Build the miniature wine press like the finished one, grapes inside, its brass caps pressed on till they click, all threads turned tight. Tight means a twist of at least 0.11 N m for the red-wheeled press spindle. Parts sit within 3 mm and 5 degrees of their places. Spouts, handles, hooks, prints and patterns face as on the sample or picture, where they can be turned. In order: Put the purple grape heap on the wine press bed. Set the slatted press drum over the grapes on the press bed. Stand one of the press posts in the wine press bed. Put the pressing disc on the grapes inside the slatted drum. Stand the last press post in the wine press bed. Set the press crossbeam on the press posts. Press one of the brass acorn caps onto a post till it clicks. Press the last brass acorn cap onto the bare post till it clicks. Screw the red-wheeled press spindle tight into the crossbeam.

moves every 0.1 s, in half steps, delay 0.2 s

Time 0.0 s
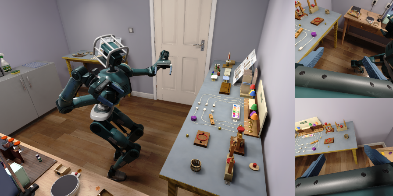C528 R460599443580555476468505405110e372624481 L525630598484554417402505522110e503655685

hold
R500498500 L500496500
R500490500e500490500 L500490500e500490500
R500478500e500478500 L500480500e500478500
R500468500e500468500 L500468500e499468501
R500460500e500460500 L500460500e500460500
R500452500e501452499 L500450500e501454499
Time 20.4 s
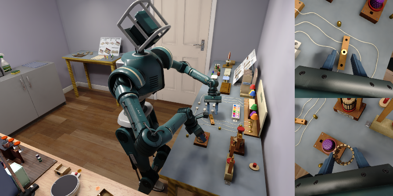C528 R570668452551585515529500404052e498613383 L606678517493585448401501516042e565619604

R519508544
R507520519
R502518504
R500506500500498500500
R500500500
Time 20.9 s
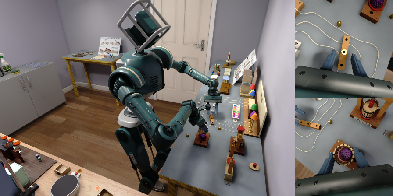C528 R576668467550585517533500406052e511617392 L606678517493585448401501516042e565619604

hold
R500502500
R502510499499500498500
R504518500
R503520501
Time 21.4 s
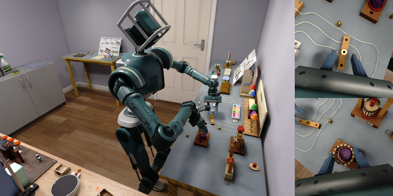C528 R576670467550585518534499406052e510617392 L606678517493585448401501516042e565619604

R500516500
R500518500
R500520500
R498522501
R498522501
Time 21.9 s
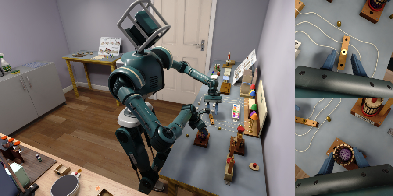C528 R576675467550585517534499406052e510619393 L606678517493585448401501516042e565619604

R500520500
R500516500
hold
hold
R500502500500500500514
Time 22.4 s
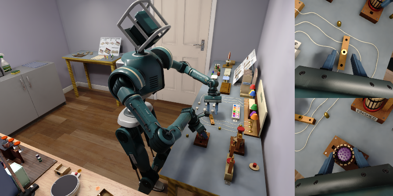C528 R576679467550585517534499406052e509622394 L606678517493585448401501516042e565619604

hold
hold
hold
R499496498
R496484497
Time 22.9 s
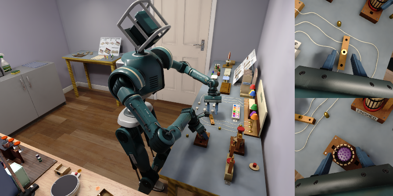C528 R576680467550585518534499406066e509622394 L606678517493585448401501516042e565619604

R492468497
R489450496e504472485
R489436490500498500500
R500432469500488500500
R515438444500478500500
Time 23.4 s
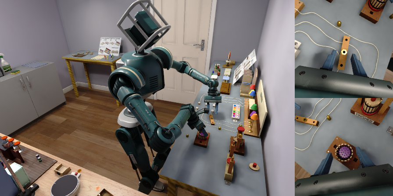C528 R574672466551584518534499406066e509619392 L606678517493585448401501516042e565619604

R529446426500468500500
R536452418500464500469
R540454416500462500500
R539452415500462500500
R537454416500462500500
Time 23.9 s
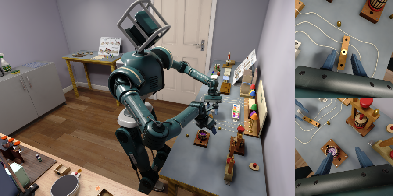C528 R580657449545585529556499417058e502604382 L606678517493585448401501516042e565619604

R536460414500462500500
R537476416500462500500
R536498418500460500500
R535524425500462500500
R532542438500468500500
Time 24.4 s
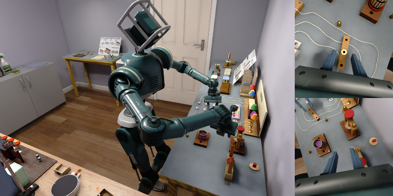C528 R590647426532585542580499441035e500597379 L606678517493585448401501516042e565619604

R524544466500482500500
R513536494499492498500
R506520504 L500500500
hold
hold
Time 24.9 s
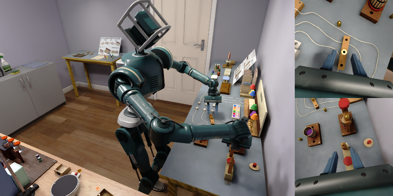C528 R596656416523585547591499458035e509602385 L606678517493585448401501516042e565619604

hold
R503510507
R507524514
R510540522499500503500
R514546524
R513540523
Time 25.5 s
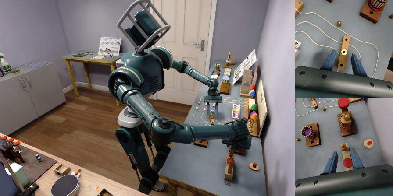C528 R597659418523585547591499458035e510603386 L606678517493585448401501516042e565619604

R507528514
R503514507
hold
hold
R500498500500500500465
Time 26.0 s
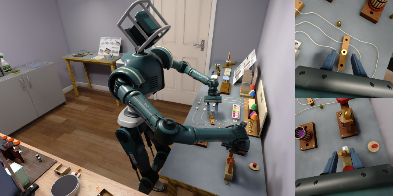C528 R600668422522586547591500458035e514607390 L606678517493585448401501516042e565619604

hold
R500500500
hold
hold
hold
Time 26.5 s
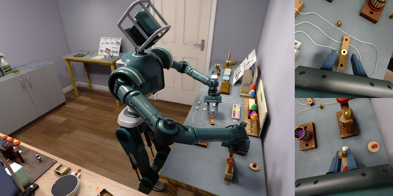C528 R600668423522586547591500458015e514607390 L606678517493585448401501516042e565619604

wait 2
R500488500
R500476500
R501464502
R499460507
R495462531
R490472558
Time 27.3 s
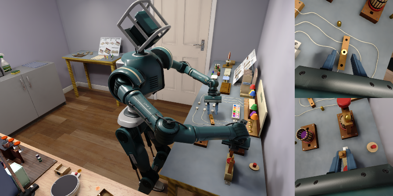C528 R600663423522586546591499458015e513606389 L606678517493585448401501516042e565619604

R485486580e504490500
R481498594e508490503
R480504601e513498509
R482504602
R482504602
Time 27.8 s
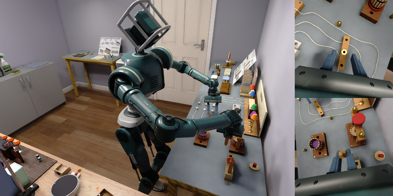C528 R597658439522586546591499457015e514602388 L607678517493585448401501516042e565619604

R482504600
R481504598
R479504599
R473506595
R464510582
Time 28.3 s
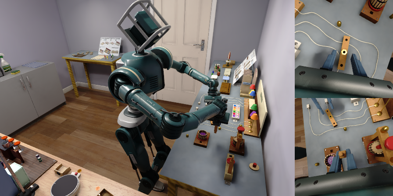C528 R592659466523585547591499458015e520603394 L606678517493585448401501516042e565619604

R448520543
R439530503
R455534486
R480532492
R496520497
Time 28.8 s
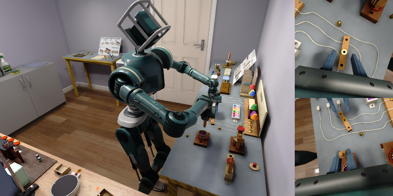C528 R580663481523585547591499458015e522605396 L607678517493585448401501516042e565619604

hold
hold
R500500500
R502500499
R509504491
